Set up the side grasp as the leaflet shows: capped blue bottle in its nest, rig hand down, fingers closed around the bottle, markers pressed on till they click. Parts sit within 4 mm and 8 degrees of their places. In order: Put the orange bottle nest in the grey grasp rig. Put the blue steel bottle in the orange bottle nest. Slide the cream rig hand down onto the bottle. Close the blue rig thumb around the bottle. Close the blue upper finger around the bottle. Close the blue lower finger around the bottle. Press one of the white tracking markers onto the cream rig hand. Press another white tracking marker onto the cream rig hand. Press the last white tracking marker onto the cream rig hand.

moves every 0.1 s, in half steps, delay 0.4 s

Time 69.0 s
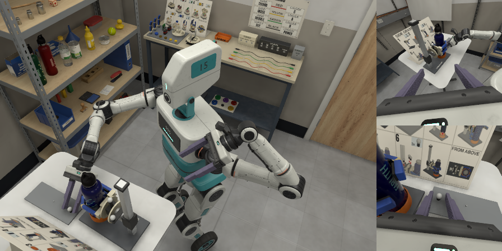C546 R387776389474562426406500533040e401748513 L503713403420557483479500598100e607727396

hold
hold
hold
hold
R500498500
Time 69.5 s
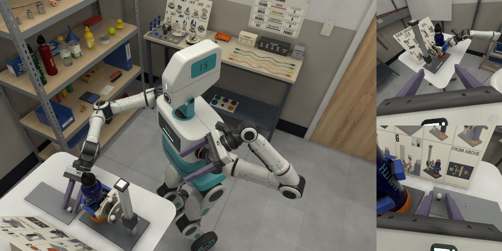C546 R387777389474561425406500533029e401748513 L503713403420557483479500598100e607727396

R500486500
R500472500
R502464500
R500468500
R500480500
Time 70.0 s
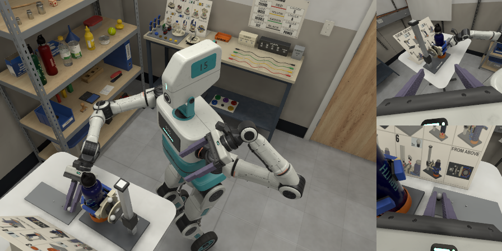C546 R387776389474561425406500533017e401748513 L503713403420557483479500598100e607727396

hold
hold
hold
R505484505
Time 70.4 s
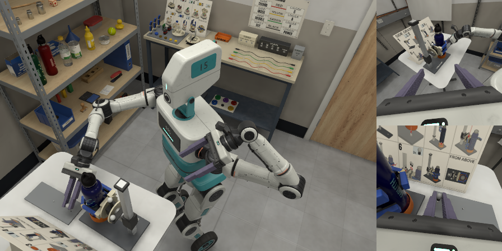C546 R387769389474561425406500533017e400745513 L503713403420557483479500598100e607727396

R510464515500496500500
R521444531502490500500e492468526
R533430545502484500500e490460538
R541426554500480500500
R549426555500478500500
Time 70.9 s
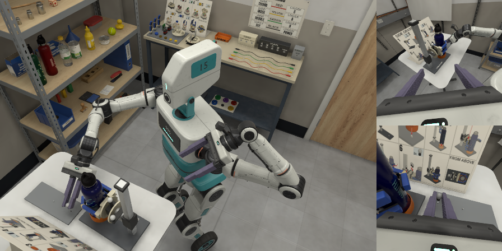C546 R387768389474561425406500533017e400744513 L503713403420557483479500598100e607727396

R559430552502478500500
R571434544502476500500
R585442529502474498500
R595450514500474498500
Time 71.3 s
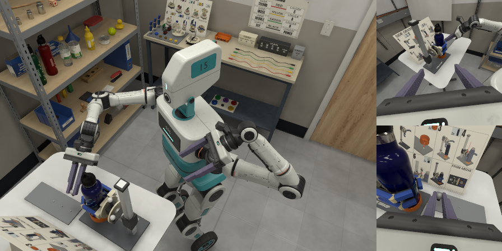C546 R394753398481561423403500523017e398737521 L503713403420557483479500598100e607727395

R603460498500474500500
R605466486500472500500
R600474468500474500500
R594482451500476500500
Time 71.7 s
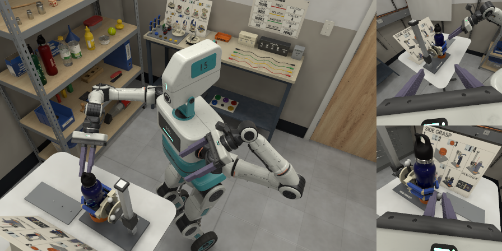C546 R409739408495562421400500506017e398731527 L503713403420557483479500598100e607727395

R583492435500476498500
R571498424500478498500
R561504420500482500500
R549508426498484500500
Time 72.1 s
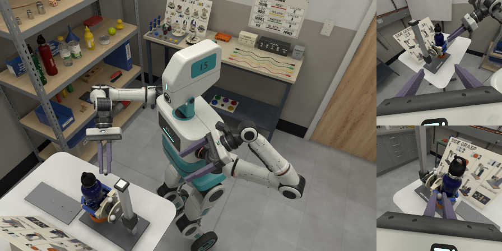C546 R431731405510562422401499486017e399727518 L503713403420557483479500598100e607727396

R534512444498490500500
R517516465498496500500
R505510483498498500500
hold
